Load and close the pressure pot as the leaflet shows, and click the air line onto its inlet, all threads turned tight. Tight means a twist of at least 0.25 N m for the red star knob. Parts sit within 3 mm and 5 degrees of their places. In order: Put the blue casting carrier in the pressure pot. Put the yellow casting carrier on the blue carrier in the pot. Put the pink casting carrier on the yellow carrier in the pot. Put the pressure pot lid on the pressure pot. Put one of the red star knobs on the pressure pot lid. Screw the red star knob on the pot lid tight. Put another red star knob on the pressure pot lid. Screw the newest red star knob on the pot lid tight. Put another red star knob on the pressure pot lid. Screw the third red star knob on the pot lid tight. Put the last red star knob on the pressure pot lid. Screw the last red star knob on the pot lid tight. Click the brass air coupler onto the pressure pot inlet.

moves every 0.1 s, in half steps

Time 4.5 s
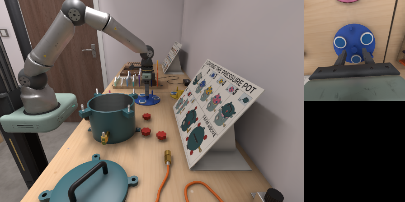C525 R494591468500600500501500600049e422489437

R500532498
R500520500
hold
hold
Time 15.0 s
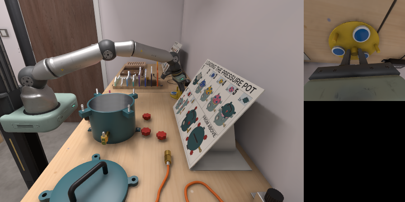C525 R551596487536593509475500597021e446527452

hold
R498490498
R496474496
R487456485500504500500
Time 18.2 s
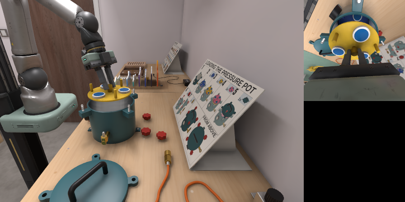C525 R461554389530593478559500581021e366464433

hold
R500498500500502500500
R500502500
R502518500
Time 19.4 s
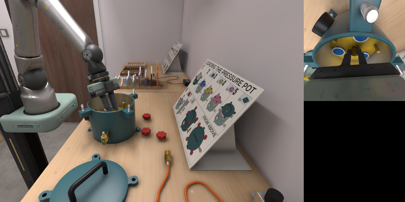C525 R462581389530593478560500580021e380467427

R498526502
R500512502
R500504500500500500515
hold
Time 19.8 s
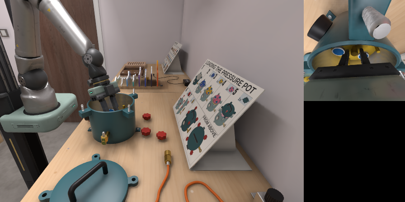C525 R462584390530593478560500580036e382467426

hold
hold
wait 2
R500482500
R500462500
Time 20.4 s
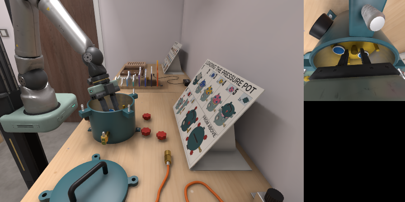C525 R462581390530593478560500580036e381467427

R498438500
R500422504500500502514
R501420526500494504500
R503432552500486506500
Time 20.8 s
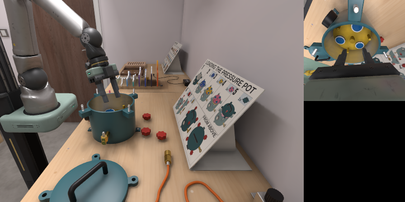C525 R462564394529593479557501582050e372465431

R504462576500478508500
R502494592503470512500
R499512600503466514500
R493520598501466512500
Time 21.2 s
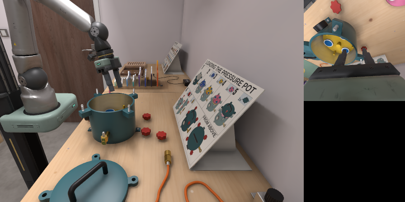C525 R462563414525596486536504593050e368464434

R485528597503464514500
R481532595503462516500
R474536591503464514500
R468538590503466514500
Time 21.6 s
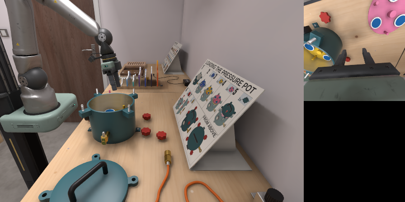C525 R457571435517598493508506600050e370464436

R466538588503466514500
R464540586503468512500
R460540582503470512500
R460542580503468512500
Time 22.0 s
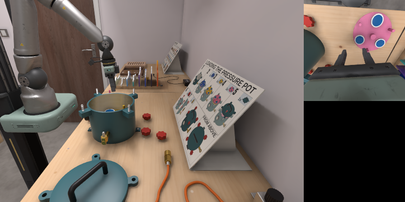C525 R448580454509600498483504598050e374465438

R464542576503468512500
R465540568503468514500
R472530549502476510500e534508498
R484520533502484506500e524506497
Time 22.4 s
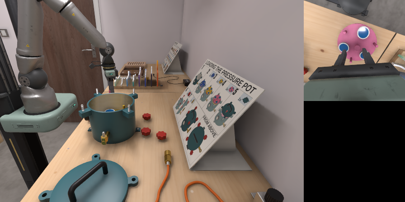C525 R442587468501600500463500593050e382466439

R493508516
R498502506
R500500498500500500500
R500500498
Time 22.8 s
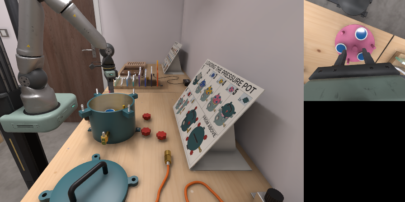C525 R441588469500600500460500592050e383467439

R500502500
R500516502
R502532502
R502536500
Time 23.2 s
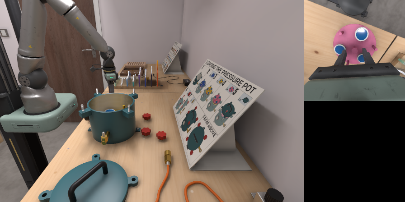C525 R441593469500600500461500592050e386468439

R500530500
R498518500
R500506500
hold
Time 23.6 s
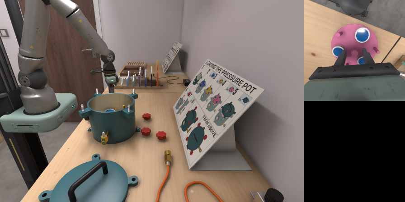C525 R441596469500600500460500592050e390469439

R500500500
R500500500500500500460
R500500500500500500460
R500500500500500500460
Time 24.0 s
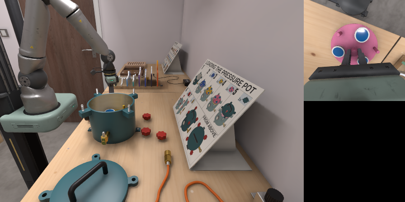C525 R441596469500600500460500592021e390469439

hold
R500498500
R500482498
R504462492500502500500
R511442473500520500500
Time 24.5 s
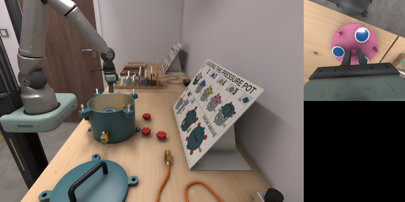C525 R441593469500600500461500592020e386468439

R518428453500538500500
R525426437500550500500
R529432429500556500500
R530434426498546502500
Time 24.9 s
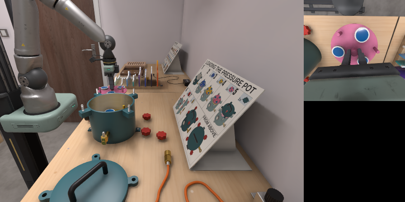C525 R447576455500600501497499600020e375465437

R532432426498532500500
R534432426500518500500
R532432426500508500500
R530436422500506500500
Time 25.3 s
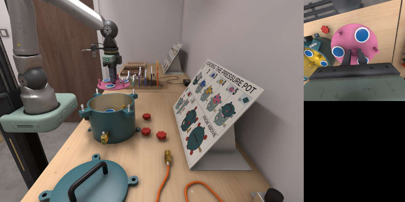C525 R454561439500600500513500599020e372464436

R524444417498508500500
R518462407498514500500
R513476401500520500500
R511490397500524500500
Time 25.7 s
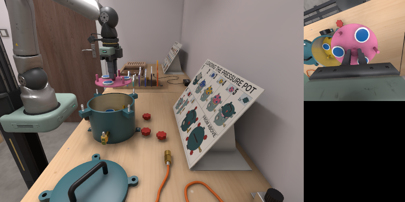C525 R458552418500600500524500597020e374465432

R511502397500528500500
R511506401498532500500
R510508407498532500500
R507508432500524500500
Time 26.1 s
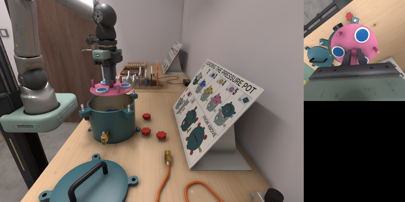C525 R460553396499600500545500589020e380467426

R504506456500514498500
R503502478498506498500
hold
hold
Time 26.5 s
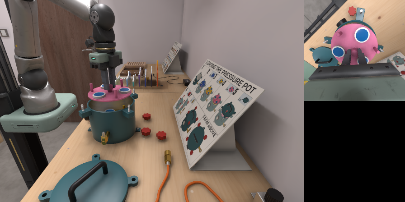C525 R461554390500600500551500586020e382467424

hold
R500516502
R500536504500502500500
R500554502
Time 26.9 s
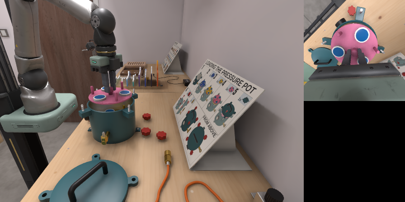C525 R461558390500600500552500586020e383468424

R498564502
R498558502
R500546500
R500534500
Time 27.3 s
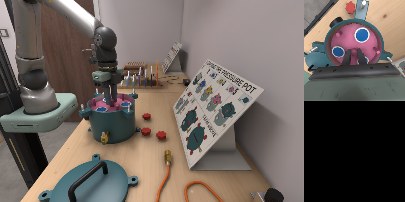C525 R461571390500600500552500585020e387469422

R500524500
R500512500
R500504500500500500515
hold
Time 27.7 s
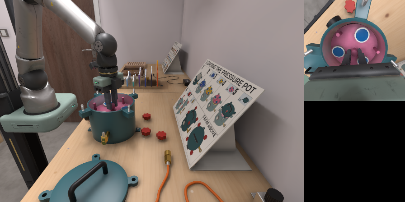C525 R461574390500600500552500585032e389470421

hold
hold
hold
hold
R500482498
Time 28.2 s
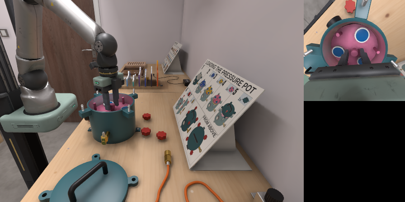C525 R461574390500600500552500585035e389470421

R500464494500502500508
R499450478500510500500
R500446456500524500500
R501470432500546500500
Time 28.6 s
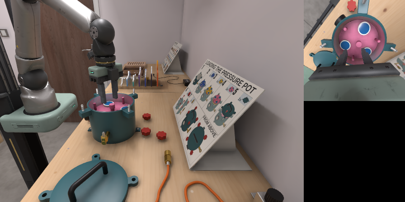C525 R461563383500600500564500577043e386469422

R500498414500562500500e520514465
R499516404500568500500
R499520400500568500500
R499522402500566500500
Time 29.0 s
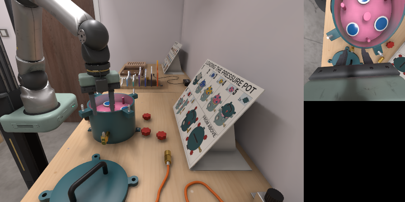C525 R461566362500600500594500535043e392473413

R499524402500564500500
R499522404498564500500
R499522402498564500500
R499522404500564500500
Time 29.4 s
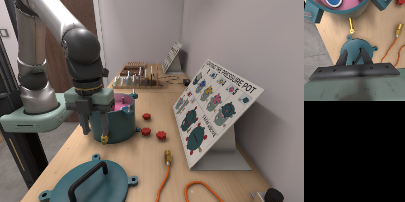C525 R460571340499600500599501485043e401481403

R497524404500564500500
R498532416498560500500
R499538432498552498500
R502536456498530498500
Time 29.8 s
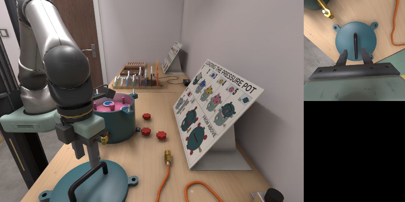C525 R460579323500600500584500446043e409492393

R499530478
R500518494
R500506500
hold
